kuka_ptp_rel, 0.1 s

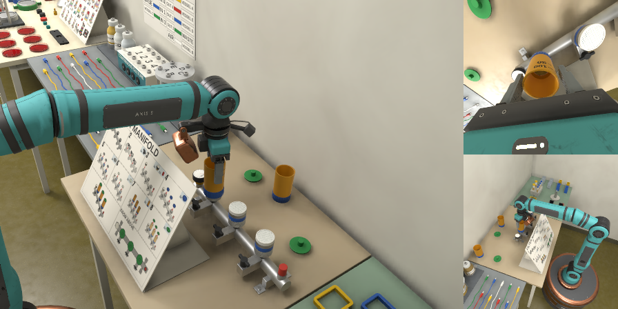R joints 49 -1 99 0 82 -165, 442 -442 163, 0 0 -100, -90 -44 0, 68. Base. Camera -437 -614 901, 79 12 -61, 19 -98 5

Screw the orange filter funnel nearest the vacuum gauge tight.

GRIP(52.9)
